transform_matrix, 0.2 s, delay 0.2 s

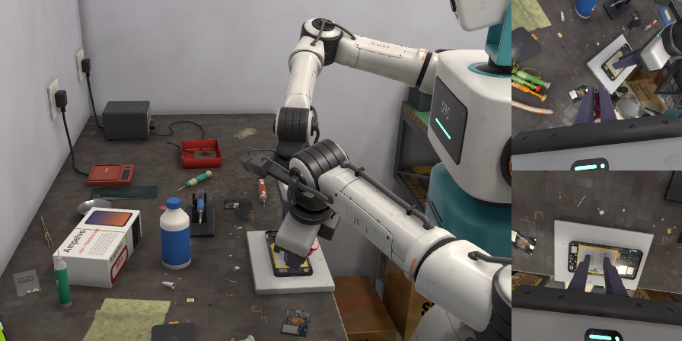R 402 -30 34, 0 0 -100, 13 -99 0, 29. L 395 144 127, 7 -54 -84, -39 -79 47, 11. Base. Camera 432 973 646, 3 -91 -41, -100 -4 1
right matrix: 0.991 0.132 0.001 0.402 0.132 -0.991 0.000 -0.030 0.001 0.000 -1.000 0.034; gripper: 0.029
left matrix: 0.919 -0.389 0.069 0.395 -0.295 -0.791 -0.536 0.144 0.263 0.472 -0.842 0.127; gripper: 0.011
base: 0.000 0.000 0.000

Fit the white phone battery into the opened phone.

right matrix: 0.991 0.132 0.002 0.391 0.132 -0.991 0.000 -0.032 0.002 0.000 -1.000 0.039; gripper: 0.030
left matrix: 0.919 -0.389 0.068 0.395 -0.295 -0.791 -0.536 0.144 0.262 0.472 -0.842 0.127; gripper: 0.000
